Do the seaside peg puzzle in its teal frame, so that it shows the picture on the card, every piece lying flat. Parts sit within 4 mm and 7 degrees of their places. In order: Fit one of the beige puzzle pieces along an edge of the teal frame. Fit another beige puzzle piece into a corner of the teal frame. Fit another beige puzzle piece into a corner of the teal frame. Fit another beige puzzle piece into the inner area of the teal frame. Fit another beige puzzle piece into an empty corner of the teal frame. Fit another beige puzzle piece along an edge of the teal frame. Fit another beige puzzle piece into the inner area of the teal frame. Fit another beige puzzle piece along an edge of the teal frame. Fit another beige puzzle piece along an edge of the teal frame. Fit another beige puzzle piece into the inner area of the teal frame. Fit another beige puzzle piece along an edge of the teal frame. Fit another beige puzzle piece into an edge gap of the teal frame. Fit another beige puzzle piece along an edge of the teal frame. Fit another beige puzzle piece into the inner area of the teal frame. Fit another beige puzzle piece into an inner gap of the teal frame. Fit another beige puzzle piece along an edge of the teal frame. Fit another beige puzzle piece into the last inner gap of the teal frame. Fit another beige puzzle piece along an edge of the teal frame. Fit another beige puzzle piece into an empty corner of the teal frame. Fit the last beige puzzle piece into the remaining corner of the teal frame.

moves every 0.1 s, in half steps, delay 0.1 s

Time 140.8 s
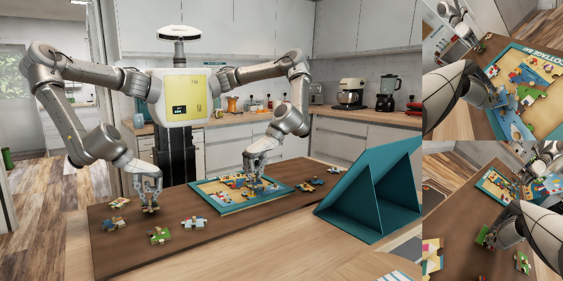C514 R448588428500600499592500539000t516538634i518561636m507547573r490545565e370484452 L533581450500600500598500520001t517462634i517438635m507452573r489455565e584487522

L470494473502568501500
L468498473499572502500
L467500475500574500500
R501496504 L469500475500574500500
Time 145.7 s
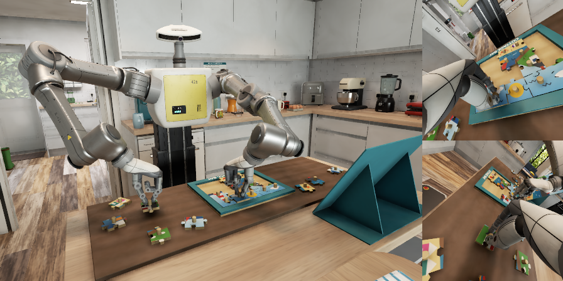C514 R448588427500600499592500539000t516538635i517561635m507547573r490545565e370484452 L519590438498600502566503425001t517462634i517437636m507452573r489455565e540519497

R501486502 L501508511t500501500i500499500
R503474505e495498503 L500504508
R512466509500506500500e493498504 L500496508t500501500i500499500
R527464515500512500500e497494503 L499490510t500502500i500499500
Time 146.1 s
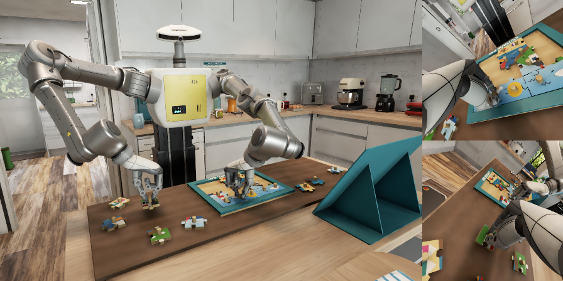C514 R449584428500600499593500538000t516538635i517561635m507547573r490545565e369483453 L520591438498600502567503426003t516463634i517436636m507452573r489455565e538522498

R559470526500524500500e512494495 L499490510t499505500i499496500
R591478538498536499500e539486483 L499490510
R608486547498544499500e571470475 L502484509m500500502r500501503
R614488553498548499500 L504476509500498500500i500498500m500499503r500501505
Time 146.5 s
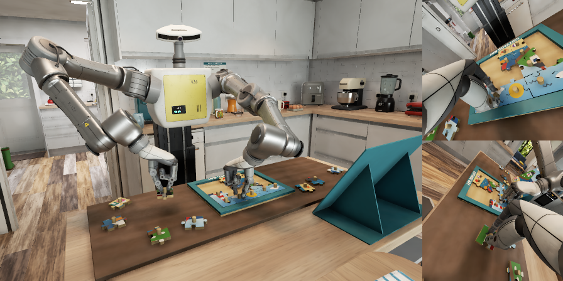C514 R466580434499600499599501515000t516538635i517561635m507547573r490545565e376478450 L519589438498600502567503426009t516467634i517432636m507452573r489456565e541518497

R614488553499548498500 L512472516500492500500m500499504r500501505
R615488551499546498500 L529470524500482500500m500500502r500500504
R613492550499546498500 L562476541500460500500m499500502e607428534
R613494550498548499500e661456503 L589484556500442500500m499500502e637428563
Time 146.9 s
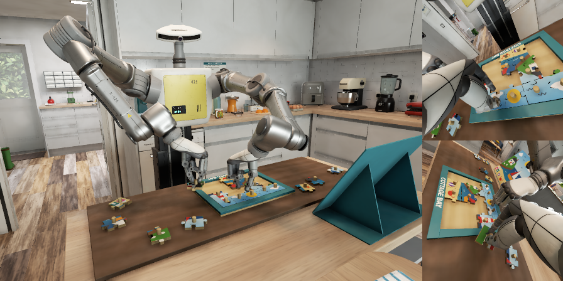C514 R490578444500600499598500480000t516538635i517561635m507547573r490545565e405465447 L526584442499600502577502436010t516467634i517431636m507452577r489456571e555505501

R612498552496548499500e651480508 L605486565500430500500
R612500552496548499500e636506509 L610488568500426500500m500500502
R609504549496548499500e618532506 L611490566500426500500
R607506549496548499500e611554504 L609490566501426498500m500501501
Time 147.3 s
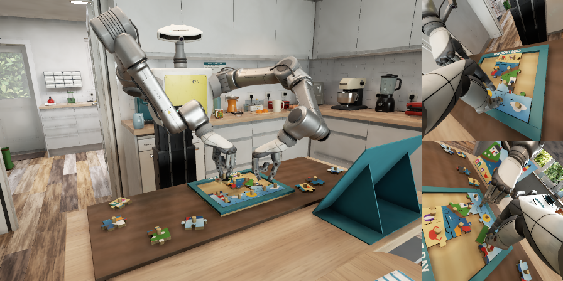C514 R514578454500600498585499448000t516538635i517561635m507547573r490545565e433464449 L549582455499600501599501483010t516468634i517431636m507452579r489456571e585493521

R607510549498548499500e618556514 L607494565501426498500m500501501
R609508549498546499500e631540536 L606496563500426500500m500501501
R609510549496546499500e638528557 L608498563500428500500
R601510547497542497500e628530564 L609498566500428500500
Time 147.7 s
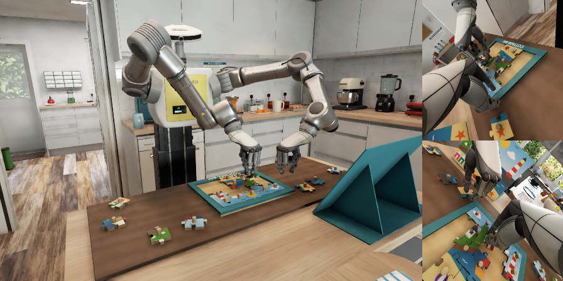C514 R537580464499600498563499422000t516538635i517561635m507547573r490545565e459472456 L572581468499600501593501537010t516468634i517431636m507453580r489456571e602486547

R571514535497530497500e592530551 L607500565501428498500
R538520520498518499500 L604502562501428498500
R513522507498510499500 L602504560501426498500
R500522500 L602504560501428498500
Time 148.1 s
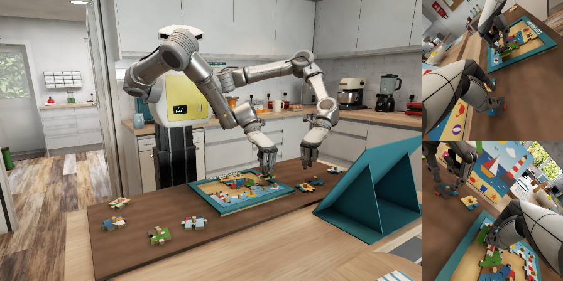C514 R548584469499600497550498413000t516538635i517561635m507547573r490545565e473477463 L596582481499600501560500580009t516468634i517431636m507453580r489456571e609483570

R498516499 L604506562501428498500
R498510499 L606508563499428498500
R498504501 L604508562499428498500
L596508558501434498500
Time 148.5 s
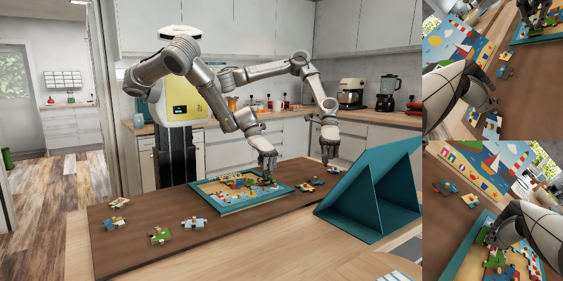C514 R548587468499600496550497413000t516538635i517561635m507547573r490545565e473479463 L619584494499600500511500599009t516468634i517431636m507453580r489456571e611481587

L568504540501452498500
L538502522501472498500
L514500508501488498500
hold
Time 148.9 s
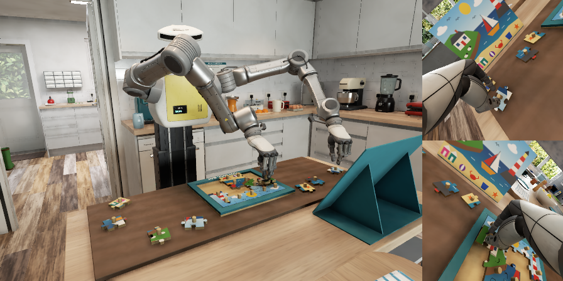C514 R548587468499600496550497413000t516538635i517561635m507547573r490545565e473479463 L629586500499600500486500599009t516468634i517431636m507453580r489456571e611480591

hold
hold
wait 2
L495496497
R496500501 L493496494
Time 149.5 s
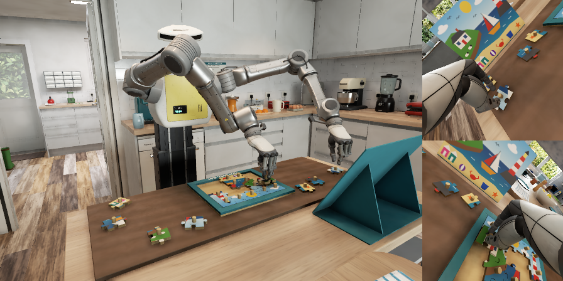C514 R548587469499600496550497413000t516538635i517561635m507547573r490545565e473479463 L629586500500600500486500599009t516468634i517431636m507453580r489456571e611480591

L493496494
R496498499 L495496497
hold
hold
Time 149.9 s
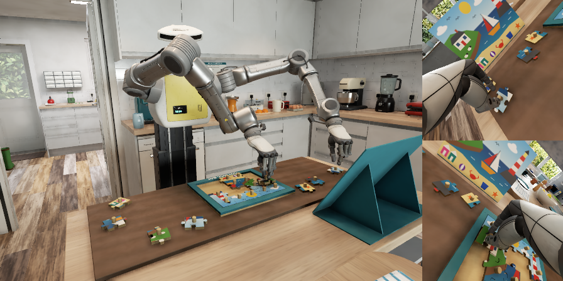C514 R548587468499600496550497413000t516538635i517561635m507547573r490545565e473480462 L629586499500600500486500599009t516468634i517431636m507453580r489456571e611480590

hold
R496500501502498499500 L498512501
R494504500502496499500 L499524502
R496504501502496499500 L498526501
R498504501 L498520499i500502500
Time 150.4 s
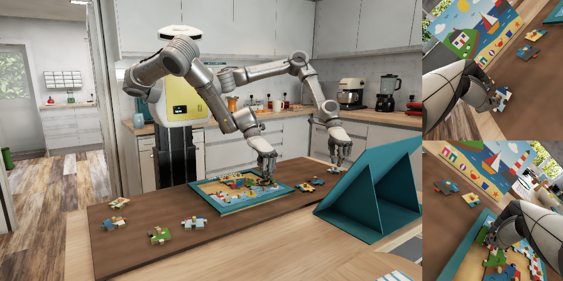C514 R548588468500600498551498414000t516538635i517561635m507547573r490545565e472480461 L629589499500600500486500599009t516468634i517431636m507453580r489456571e611484590

R496502501 L498512501t500496501i500506500
L496504501
R496498499 L496500501i500506500
R498500499 Lt501494500i501506500
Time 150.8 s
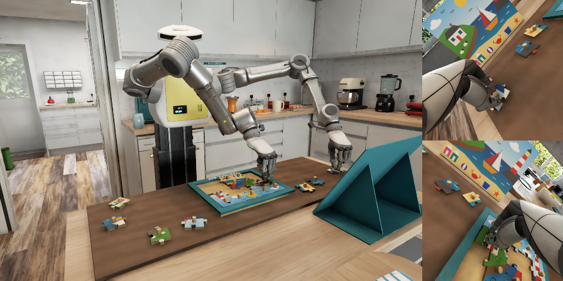C514 R548588468500600498552498414000t516538635i517561635m507547573r490545565e472481461 L629592499500600500486500599004t516465635i517436636m507453580r489456571e612486590

R500500500 Lt501494500i501506500
R499500504 Lt500497499i500503499
R497498503 Lt501494497i501507497m500500498r500500498
R495498503 Lt501494497m500500497r500500497
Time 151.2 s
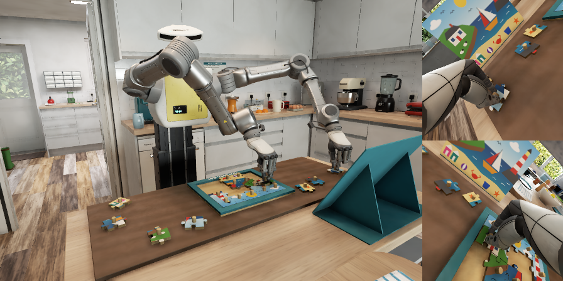C514 R548589469500600498551498414000t516538635i517561635m507547573r490545565e472481461 L629592499500600500486500599001t516463635i517438636m507453580r489456571e612486590

R496500501 L498492501t501491498i501508498m500500496r500500497
R496504499 L498486501m500500497r500500497
L496478501m500500497r500500497
L496476501
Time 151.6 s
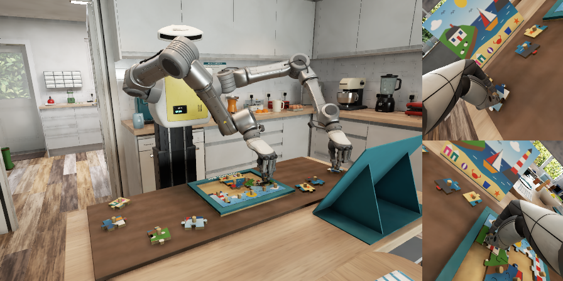C514 R548589468500600498551498414000t516538635i517561635m507547573r490545565e472482461 L629590499500600500486500599000t516462635i517439636m507453575r489456567e611484590

L498482501t501493498m500500497r500499498
L498490501
hold
Ri501495499
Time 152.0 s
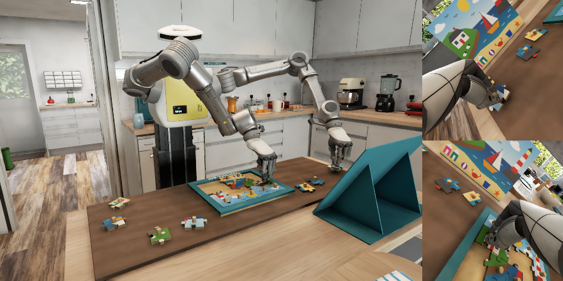C514 R548589468500600498551498414000t516538635i517561635m507547573r490545565e472482461 L629588499500600500486500599000t516462635i517439636m507453573r489455565e611482590

R498498501t501505498i501496499 L498496501
R499502502t500502500i500499500 L498486501
R501508502499500502500t500499500i500500499 L494474500
R499508502t500499500 L483464494499506498500
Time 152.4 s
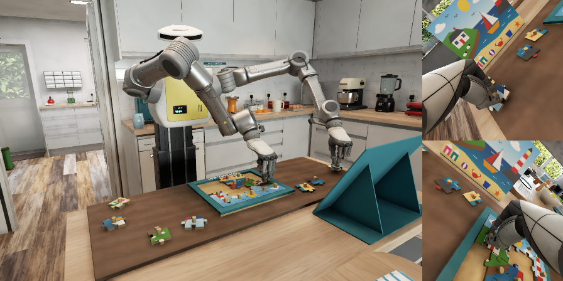C514 R548590468500600498551498414001t516538635i517562636m507547573r490545565e473483461 L629586499500600500486500599000t516463635i517439636m507453573r489455565e611480590

R498504499t500499500i500501500e509502506 L468462488500514500500
R498496499t500499500 L436472475500526500500
R498492501t499497500i499504500 L405482461500540500500
R496490501t499494500i499506500m500500502r500499502 L388488452502548501500
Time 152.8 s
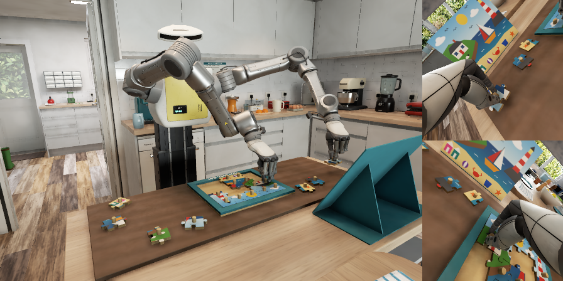C514 R548590469499600498552499414002t516536635i517563636m507547573r490545565e473482462 L619580495500600499500501600000t516463635i517439636m507453573r489455565e610476587

R496490499t499495500m500499503r500499504 L383488449501550502500
R498486499m500500505r500499505 L381488448499550502500
R496480501m499500505 L382490453499550502500
R487472493500494500500t500500499m499500502r500500502 L380490452499552502500
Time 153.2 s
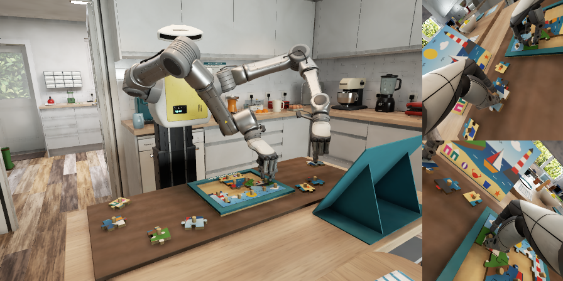C514 R548588468499600498551499414010t515531635i516569636m507547578r490544570e473480462 L592578483500600500540500592000t516463635i517439636m507453573r489455565e608475574

R473470478500486500500m500500502 L381492450499550502500
R447474451502474501500t500501500r500500501e428474459 L381496450499550502500
R422482428502460501500e391480441 L383498451499550502500
R407488414502452501500e368488437 L383500451499550502500
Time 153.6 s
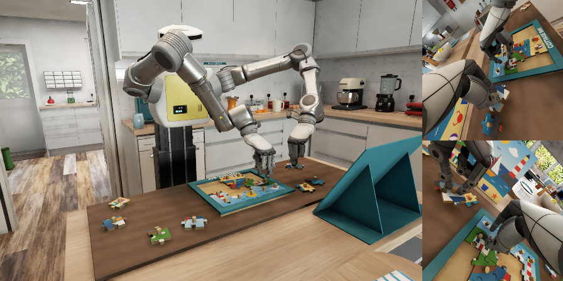C514 R539583459499600498566499425010t515532634i516569636m507547580r490544571e458474454 L567578473499600500571500570000t516463635i517439636m507453573r489455565e604477556

R400492410502450501500e358496442 L381500450499550502500
R402492408502450501500e359500455 L382502453499550502500
R401496410502448501500e368506468 L384504453499550502500
R402500408502448501500e379508479 L384506453499550504500
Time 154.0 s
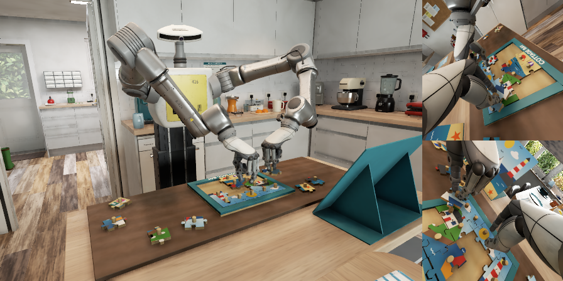C514 R519581440499600498589500455009t515532635i516569636m507547580r490544571e428474444 L543579462498600501592501539000t516463635i517439636m507453573r489455565e594481536

R402504408502448499500e398516486 L385506451497548503500
R402508408502448499500 L387508452498548501500
R402512410502450501500 L396508456498544501500
R403512411502452501500 L423514470498532501500
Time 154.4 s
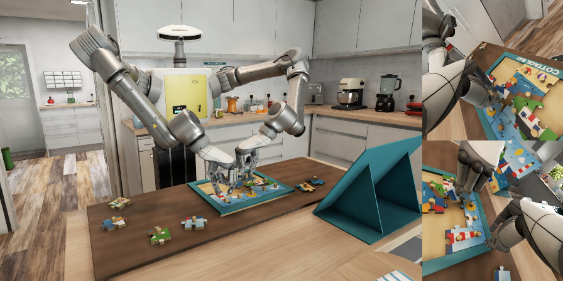C514 R501583423500600499599500486009t515532635i516569636m507547580r490544571e408477442 L521580453497600501600503509000t516463635i517439636m507453573r489455565e578488516

R414512420502454501500 L457520484498520501500
R440508443502466501500 L485520496
R467504467499480502500e495532495 L498520501
R487500488499492502500e499524496 L503516505
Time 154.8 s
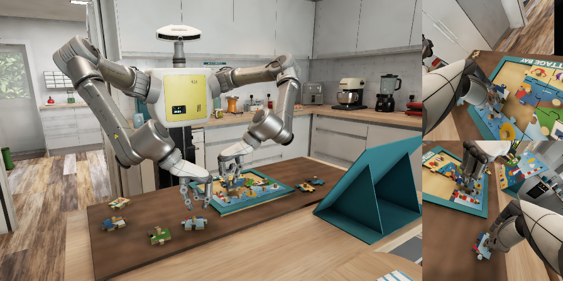C514 R485585408501600500599499515009t515532635i516569636m507547580r490544571e403484441 L513585449497600501600503496000t516463635i517439636m507453573r489455565e573493511

L501510504500500500500
R499496502
hold
hold
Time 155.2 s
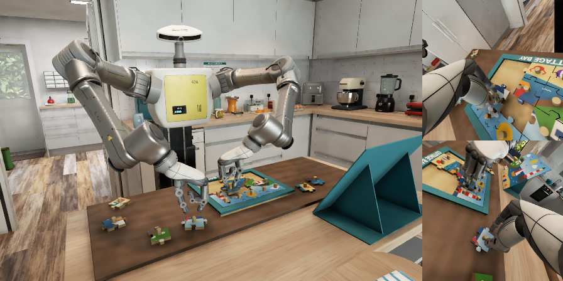C514 R483585407500600500599500517009t515532635i516569636m507547580r490544571e402485441 L512587449497600501600503496000t516463635i517439636m507453573r489455565e572494511

hold
hold
hold
R503498505 L505498505
R505498505 L507500506
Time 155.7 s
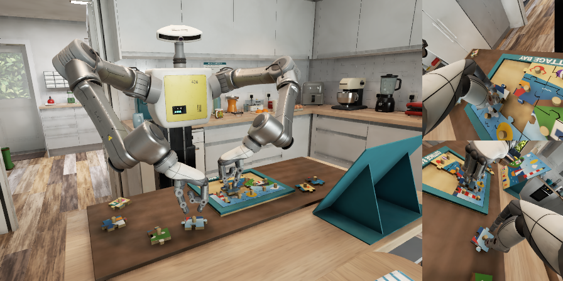C514 R484586407500600500599500517009t515532635i516569636m507547580r490544571e402484441 L513587449497600501600503496000t516463635i517439636m507453573r489455565e573494511

L505500505
hold
hold
R499512502 L499498504
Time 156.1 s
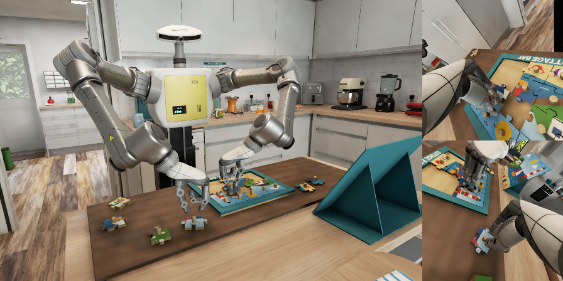C514 R484586407500600500599500517009t515532635i516569636m507547580r490544571e403484441 L513587450497600501600503496000t516463635i517439636m507453573r489455565e573494512

R499526504e502540492 L499500504
R501528504 L499502504
R499520502t500503500i500497500 L499504504
R499512502t501506500i501494500 L501506504
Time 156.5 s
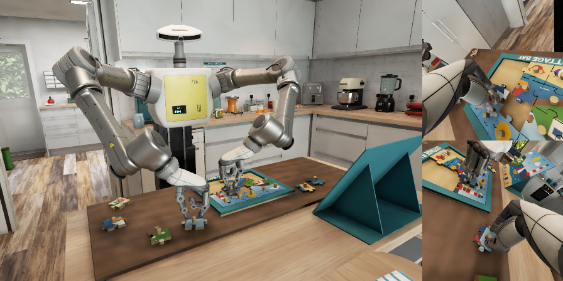C514 R484591407500600500599500517009t516532635i516569636m507547580r490544571e402490441 L513588450497600501600503496000t516463635i517439636m507453573r489455565e573495511

R501506504t501506500i501494500 L501508504
Rt501506500i501494500
Rt501506500i500494500
R499498502t500502499i500497499 L501498502
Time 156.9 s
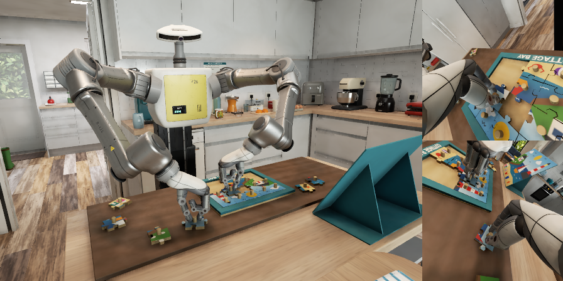C514 R484592407500600500599500517001t516538635i517563636m507547580r490544571e402491440 L513589450497600501600503496000t516463635i517439636m507453573r489455565e573496511

Rt501505498i501494498m500500498r500500498
Ri501494497m500500497r500500497
Rt501508498i501492498m500500496r500500497
R501492504t501508498m500500496r500500497
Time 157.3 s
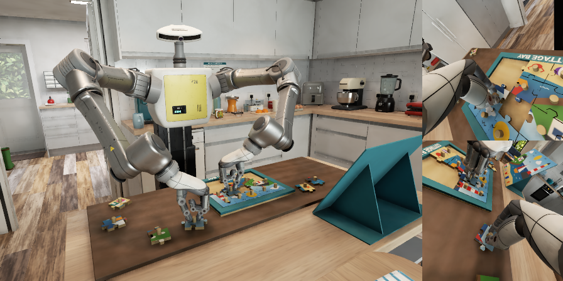C514 R484592407500600500599500517000t516538635i517562636m507547577r490544569e402491440 L513589450497600501600503496000t516463635i517439636m507453573r489455565e573496511

R501486504
R499478502t500507498m500500497r500501497
R499476502
R501482502
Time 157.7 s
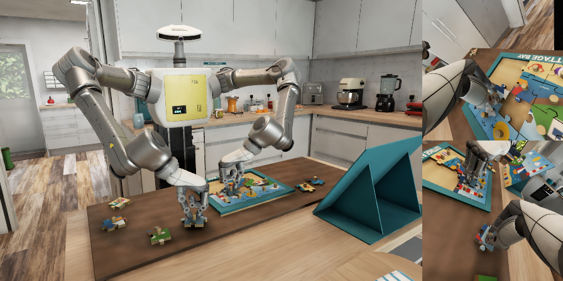C514 R484589407500600500599500517000t517538635i517562636m507547573r490544565e401488441 L513589450497600501600503496000t516463635i517439636m507453573r489455565e573496511

hold
hold
hold
R499498504
L499500504t500494499i501506498
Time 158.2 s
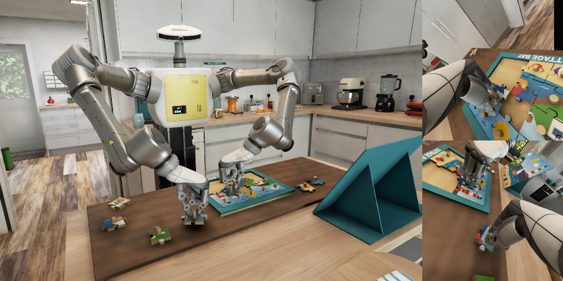C514 R484588407500600500599500517000t517538635i517562636m507547573r490545565e401488441 L513589450497600501600503496000t516463635i517439636m507453573r489455565e573496511

L499504504t500498499i500502499
L499508502t500501500i500499500
L501508502
Lt500501500i500499500
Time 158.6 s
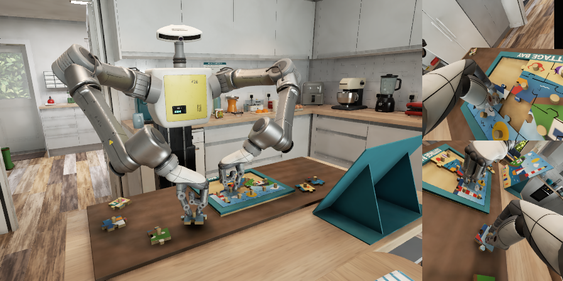C514 R484588407500600500599500517000t517538635i517562636m507547573r490545565e401488441 L513591450497600501600503496003t516464635i517438636m507453573r489455565e573497511

L501496504t500501500i500499500
L501492504t499503500i499497500
Rt500507498m500501500 L499490502t499506499i499493499m500500502r500501502
R501496502t500507498 L499490502i499493499r500501504
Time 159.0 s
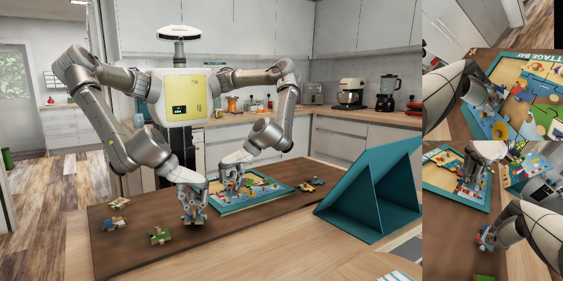C514 R484588407500600500599500517000t517538635i517562636m507547573r490545565e401488441 L513590450497600501600503496007t516467635i517435636m507453573r489455565e573496511

R501486502t500507498 L501486504t500502499m500499504r500501505
R503474505t500507498 L503478505m500499504r500500504
R509464515500496500500t500507498 L515474506498498499500m500500502
R521460530500492500500t500507498 L532472512500494500500m500500502
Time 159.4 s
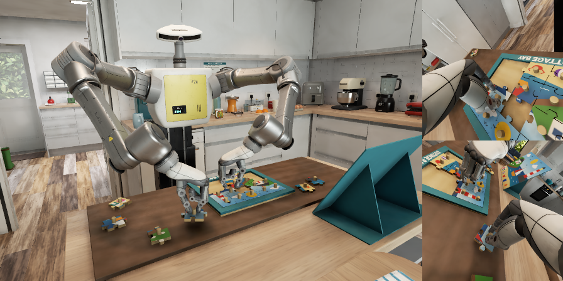C514 R485584408500600500598500518000t517538635i517562636m507548573r490545565e401485441 L514586450497600500600503497012t515469634i516430635m507452577r489456570e574493512

R546466560500484500500t500507498 L569478522500486500500i500501500m500500502r500500501
R572474587501478498500t500507498 L602484529500480500500
R585484601502474499500t500507498 L621490536500478500500m500500502
R586490605502474499500t500507498 L627492537501476498500
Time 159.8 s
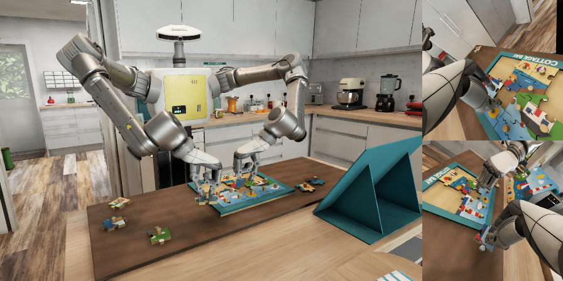C514 R498579424501600501595499532000t517538635i517562636m507548573r490545565e409480442 L533583455497600500600503509011t515469634i516430635m507452579r489456571e586490524

R584498605501474498500t500507498 L625494537502476499500
R584502607501472496500t499507498 L623494536502476499500
R581508602503474497500t499507498 L623494536501476498500e540494560
R576514596502476499500t499507498 L623494536501476498500
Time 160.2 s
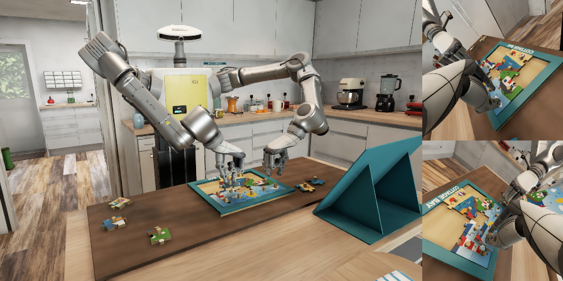C514 R516579445502600502587497550000t517538635i517562636m507548573r490545565e424481442 L560582462498600500596502527011t515469634i516431635m507453580r489456571e598488539

R556520570501482498500t499507498 L623496536501476498500
R533522542501488498500t499507498 L623500536501476498500
R510524517t499507498 L621502534501476498500
R498522506t499507498 L619502533501476498500
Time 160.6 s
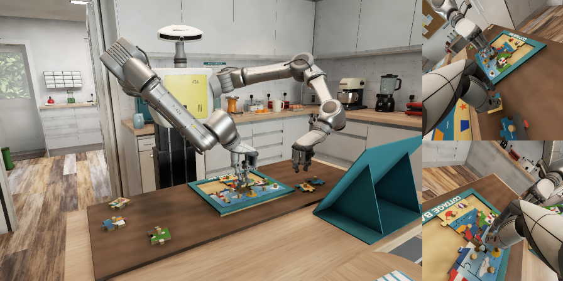C514 R525584456502600502581497558000t516538635i517562636m507548573r490545565e434485443 L587582469498600500590502544011t515469634i516431635m507453580r489456571e605489552

R494516500t499507498 L621504534501476498500
R496510499t499507498 L621506534501476496500
Rt499507498 L621508536501476496500
Rt499507498 L621508534501476498500
